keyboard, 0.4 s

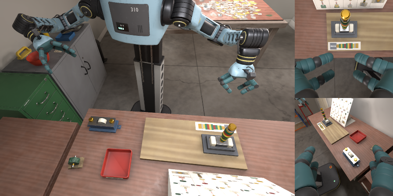R -414 391 568, 67 55 -50, -66 12 -74, 112, tips 19 -66 131, 19 66 131, -19 66 131, -19 -66 131. L 341 497 431, -5 95 -30, -99 -1 14, 35, tips 19 26 110, 19 -25 110, -19 -25 109, -19 25 110. Base. Camera 775, -4 76 64, 100 6 0

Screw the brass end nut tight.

esc
